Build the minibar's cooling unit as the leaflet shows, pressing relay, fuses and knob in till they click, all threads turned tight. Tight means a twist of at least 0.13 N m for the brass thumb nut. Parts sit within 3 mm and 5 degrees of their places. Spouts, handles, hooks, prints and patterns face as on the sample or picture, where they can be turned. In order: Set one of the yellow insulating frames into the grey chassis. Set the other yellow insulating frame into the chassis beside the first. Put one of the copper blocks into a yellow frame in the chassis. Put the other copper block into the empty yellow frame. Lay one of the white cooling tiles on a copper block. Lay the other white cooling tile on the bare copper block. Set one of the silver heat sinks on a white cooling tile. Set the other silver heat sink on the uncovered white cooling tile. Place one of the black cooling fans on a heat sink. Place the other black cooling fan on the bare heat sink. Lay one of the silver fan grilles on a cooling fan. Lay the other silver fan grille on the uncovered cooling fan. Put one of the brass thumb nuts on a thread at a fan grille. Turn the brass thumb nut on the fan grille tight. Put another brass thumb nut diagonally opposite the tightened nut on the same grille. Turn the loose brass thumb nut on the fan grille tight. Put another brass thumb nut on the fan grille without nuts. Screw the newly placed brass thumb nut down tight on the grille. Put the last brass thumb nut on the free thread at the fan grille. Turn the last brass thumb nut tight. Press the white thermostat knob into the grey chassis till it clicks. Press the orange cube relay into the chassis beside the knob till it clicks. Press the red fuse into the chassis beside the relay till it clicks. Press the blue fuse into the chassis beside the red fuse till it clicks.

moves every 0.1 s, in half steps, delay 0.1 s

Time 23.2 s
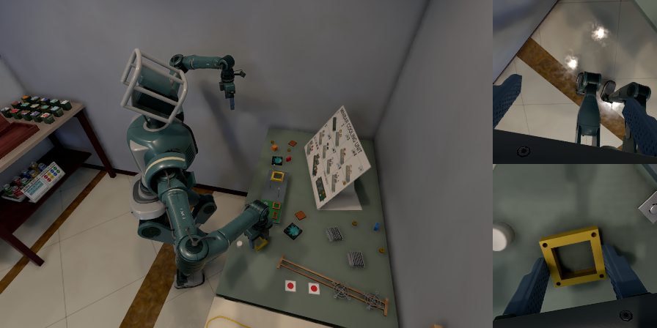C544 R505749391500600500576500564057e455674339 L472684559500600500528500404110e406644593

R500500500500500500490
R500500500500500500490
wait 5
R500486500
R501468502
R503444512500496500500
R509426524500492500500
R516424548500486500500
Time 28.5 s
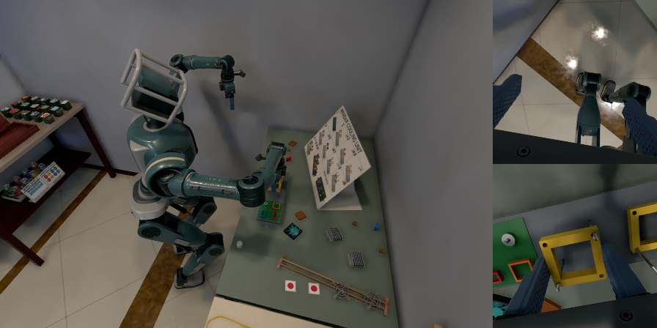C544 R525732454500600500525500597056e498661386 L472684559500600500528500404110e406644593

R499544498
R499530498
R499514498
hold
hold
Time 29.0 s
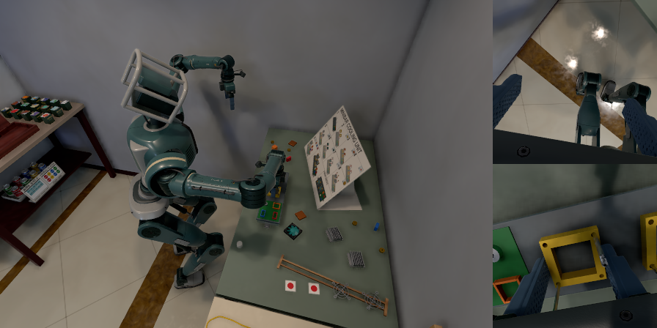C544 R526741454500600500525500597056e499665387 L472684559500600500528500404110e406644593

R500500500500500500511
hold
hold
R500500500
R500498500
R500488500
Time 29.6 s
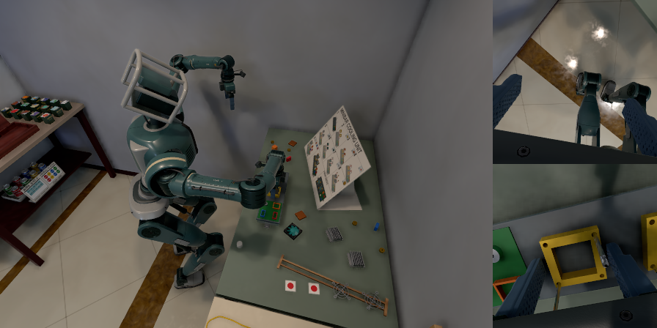C544 R525741454500600500525500597067e499665387 L472684559500600500528500404110e406644593

R500472500
R500448500
R503426501
R506412504
R515414508
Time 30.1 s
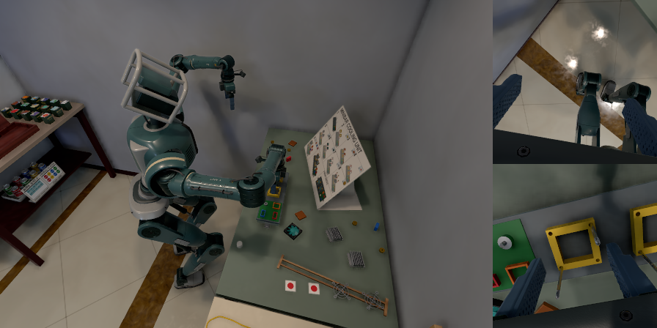C544 R526731454500600500525500597067e498661386 L472684559500600500528500404110e406644593

R535434521
R550458529e510478548
R543488526e511494541
R525510515e508504525
R509514505e505508511
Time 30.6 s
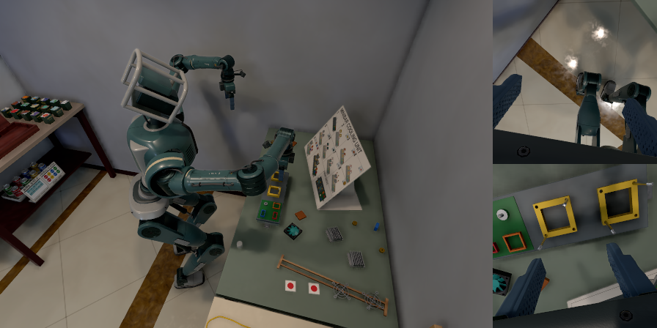C544 R534716459500600500525500597067e499655393 L472684559500600500528500404110e406644593

hold
hold
R500500500
B500500501
B503499508
B507496520
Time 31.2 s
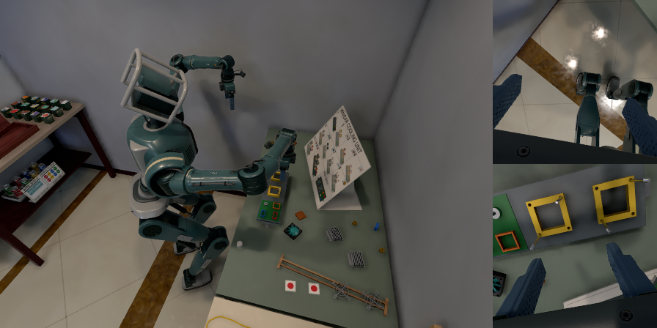C544 R535718460500600500525500597067e500656394 L471684559500600500528500404110e406644593

B512493536
B517491549
B521489561
B523488568
B525487574
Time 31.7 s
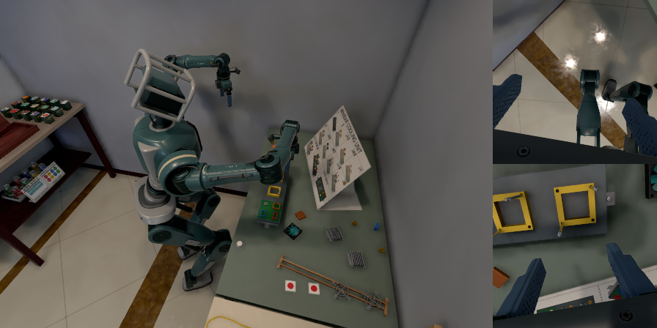C544 R542718478500600500511500599067e516656408 L465684567500600500541500409110e396644591

B526487574
B525487573
B523488567
B520490560
B517492549
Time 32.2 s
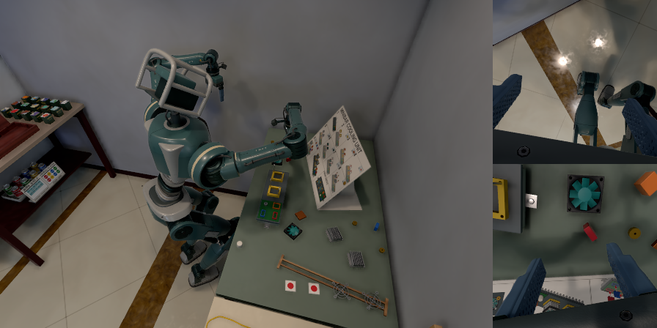C544 R548718513500600500484500599067e541656439 L450684579500600500564500423110e377644584

B512494535
B507496521
hold
hold
hold
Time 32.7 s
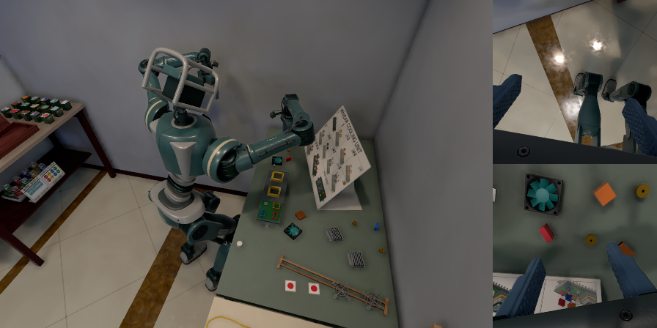C544 R547718529500600500473500596067e549656454 L442684583500600500572500431110e369644579

hold
hold
R503504507500494500487
R508510516500488500500
R517518532500478500500
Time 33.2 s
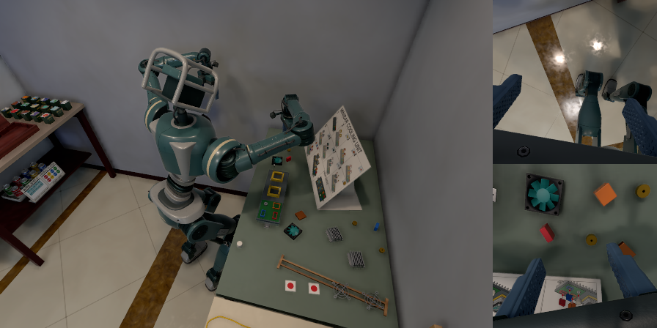C544 R547718529500600500471500596067e549656454 L442684583500600500572500431110e369644580

R523524542500470500500
R528530549500466500500
R529532551499464498500
R527534551499462498500
R527538551500462500500
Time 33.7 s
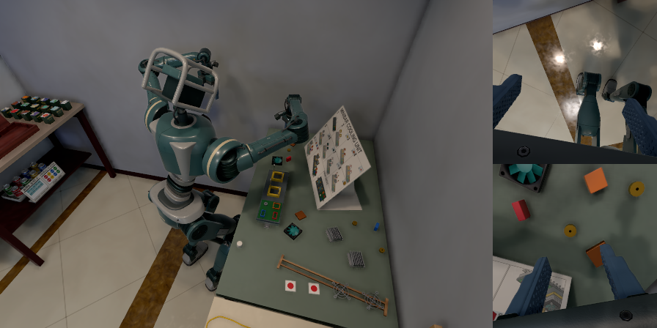C544 R553725540500600500447500585054e546662466 L443684583500600500572500431110e369644580

R526550550500464500500
R524556546499466498500
R517552532501476497500
R510540515502488499500
R504522505
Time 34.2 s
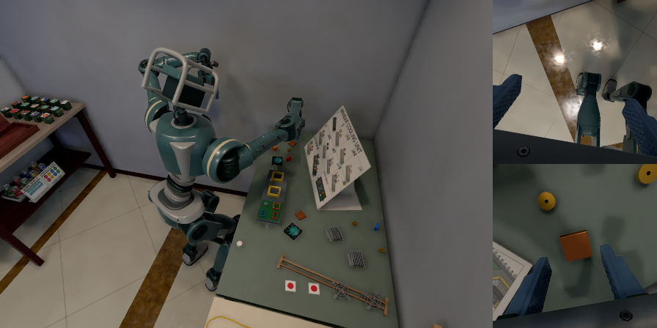C544 R559738552500600499425500566054e537673481 L442685583500600500572500431110e369644580

hold
hold
hold
R502508499
R501518502
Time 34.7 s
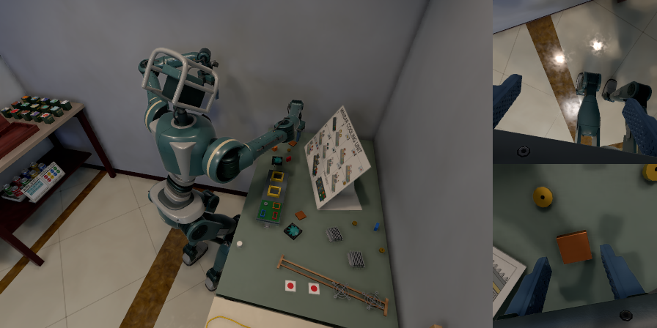C544 R560740552500600500424500565054e536675482 L443684583500600500572500431110e369644580

R501528502
R501532502
R502528499
R500518500
R500508500
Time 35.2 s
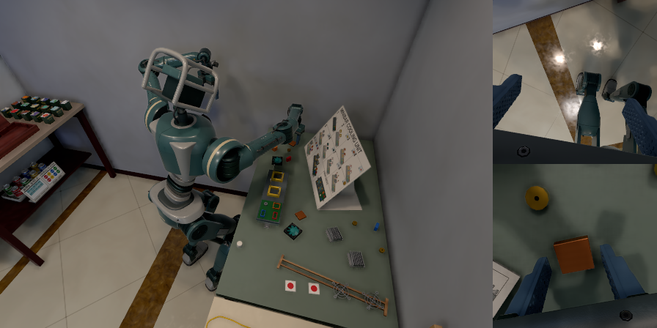C544 R560747553500600500424500565054e534679484 L443684583500600500572500431110e369644580

hold
hold
R500500500500500500460
R500500500500500500460
R500500500500500500460
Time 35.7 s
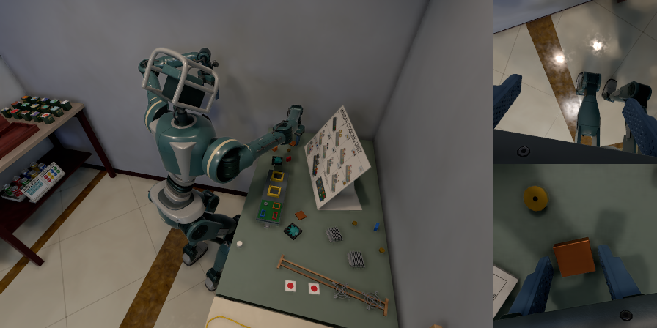C544 R560748553500600500424500565045e534679484 L442684583500600500572500431110e369644580

R500500500500500500460
R500500500
hold
hold
hold
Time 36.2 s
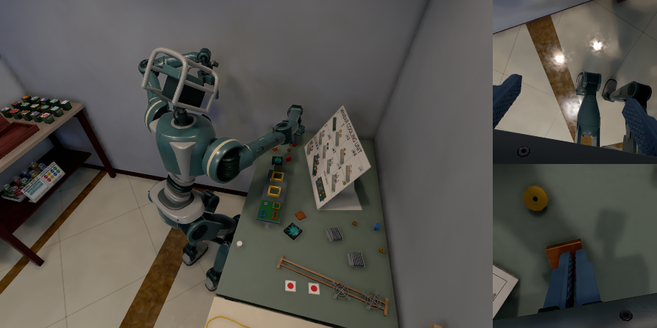C544 R560748553500600500424500565000e534679484 L442684583500600500572500431110e369644580

hold
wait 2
R502496499500500500540
R505492497500498500540
R511490495500496500540
R511492495500496500540
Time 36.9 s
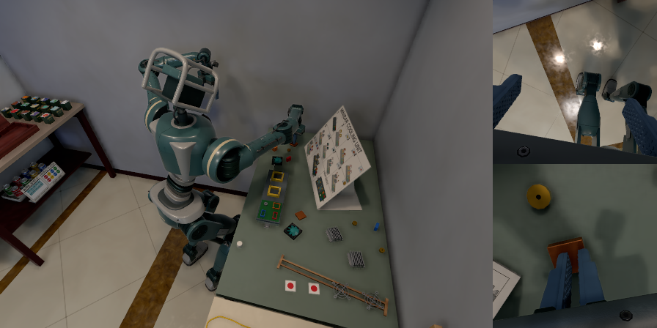C544 R561747552500600500423500564014e534679483 L442684583500600500572500431110e369644580

R507494497500498500536
hold
hold
hold
R500506500
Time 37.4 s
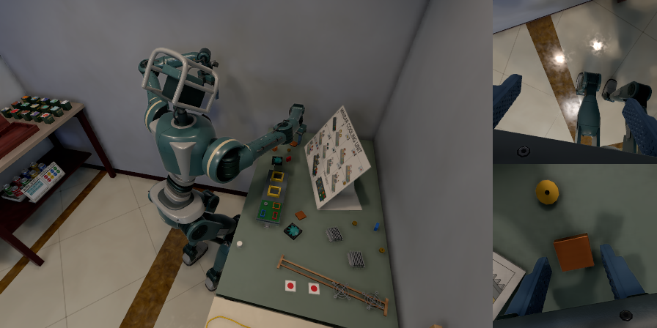C544 R562746552500600500422500563054e535678483 L443684583500600500572500431110e369644580

R502514499
R500516500
R500514500
hold
hold
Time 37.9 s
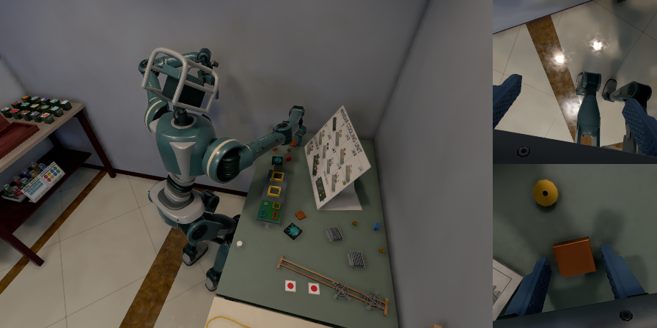C544 R562749551500600500422500563054e534680483 L442684583500600500572500431110e369644580

hold
R500500500500500500460
R500500500500500500460
R500500500500500500460
R500500500500500500460
R500500500500500500490
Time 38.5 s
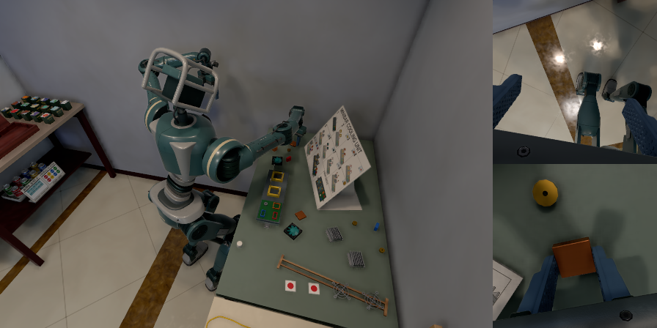C544 R562749552500600500422500563038e534680484 L443684583500600500572500431110e369644580

R500500500500500500490
R500500500500500500490
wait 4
R500484500
R498466496500502500500
R491448476500512500500
R481440451500522500500
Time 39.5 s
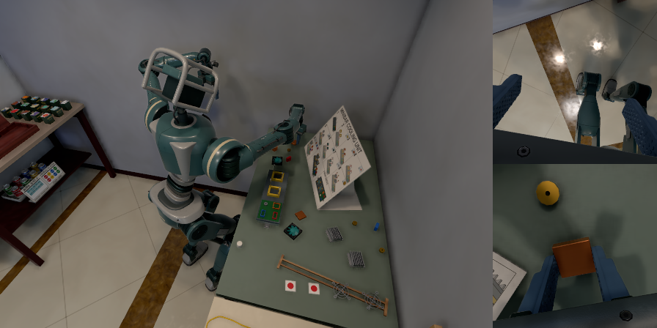C544 R562745551500600500423500564037e535678483 L442684583500600500572500431110e369644580

R473444431500530500500
R465454419500536500500e549448408
R463464414501540502500e540454408
R462470412499540503500
R462474412499540503500
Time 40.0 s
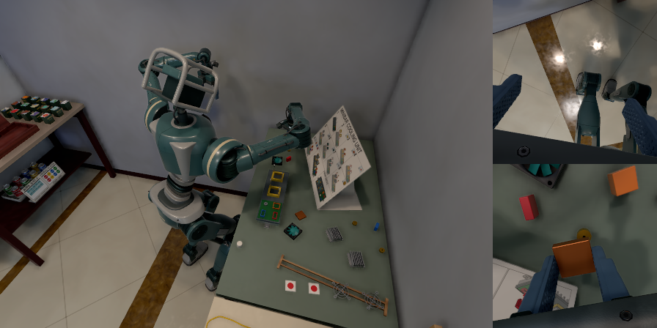C544 R554732532501600501445500584037e548665460 L442684583500600500572500431110e369644580

R463474414498540501500
R463474414500540500500
R463476414501538502500
R463476414499538503500
R463476414498540501500e498486421
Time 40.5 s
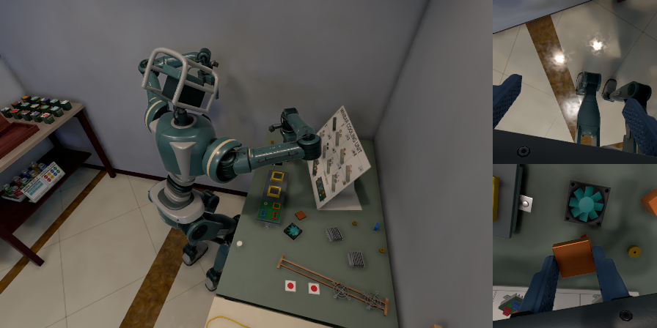C544 R544725509500600501478499597037e553660437 L443684583500600500572500431110e369644580

R463476414498540501500e493486417
R465478413500540500500
R464484415500538500500
R465490417499536503500
R473500435499528503500
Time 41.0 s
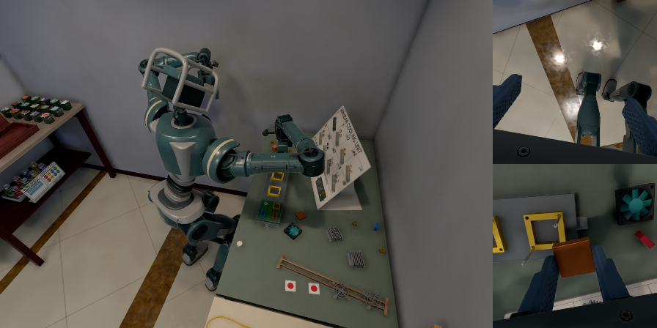C544 R535721486501600501512499599037e551658415 L443684583500600500572500431110e369644580

R483512459498520501500
R490512480
hold
hold
hold
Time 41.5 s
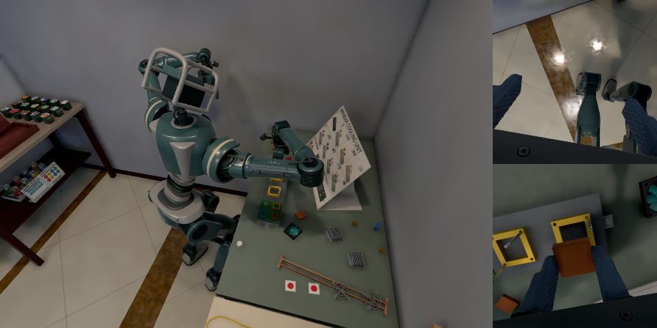C544 R532722479500600500524500597037e549661406 L442684583500600500572500431110e369644580

R501514497
R503530496
R501546497
R499556498
R499552498e503510507
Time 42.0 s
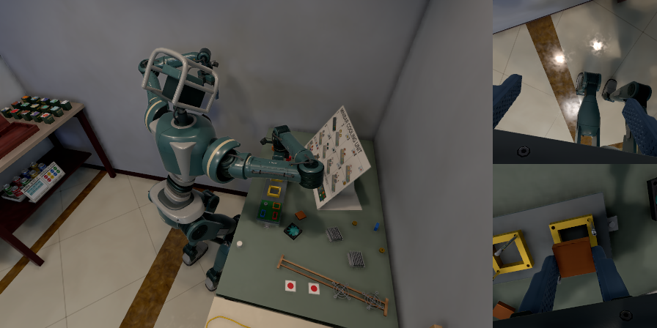C544 R532729478500600500524500597037e549663406 L443684583500600500572500431110e369644580

R500538500
R500518500
hold
R500498500
hold
hold
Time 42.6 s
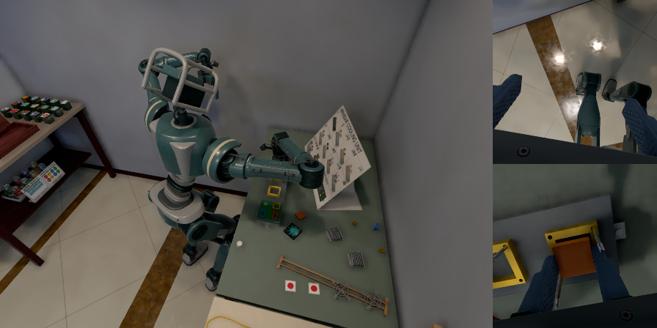C544 R532736478500600500524500597037e550665407 L443684583500600500572500431110e369644580

hold
R500502500
R501506502
R501508502
R501510502
R500510500
R500510500
